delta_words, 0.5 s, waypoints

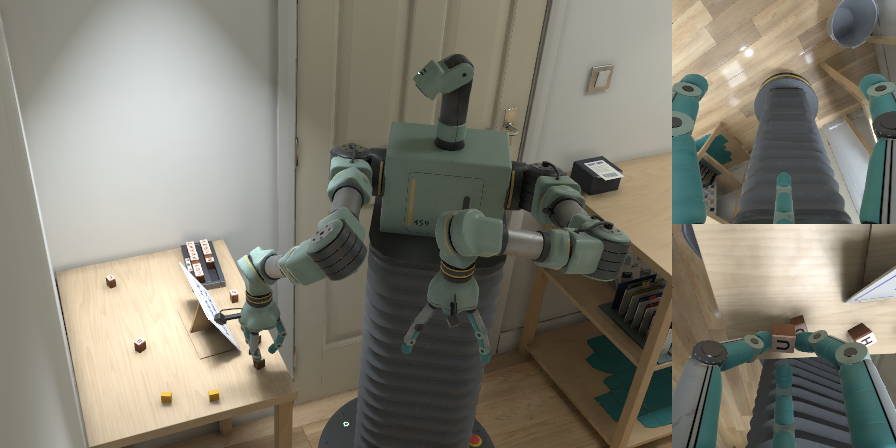R -129 1290 1374, 0 100 -2, 20 2 98, 28, tips 0 -20 147, 16 10 147, -23 13 146. L 245 1003 1119, 0 100 0, -93 0 -38, 142, tips 0 82 147, 71 -41 147, -71 -41 147. Base. Camera 1361, 2 56 83, 100 -4 0

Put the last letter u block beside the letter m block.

R left 63 up 1 away 143 tipnear 3 cw 33 close 15t500505499i496493497m501499500 L left 2 B500500500
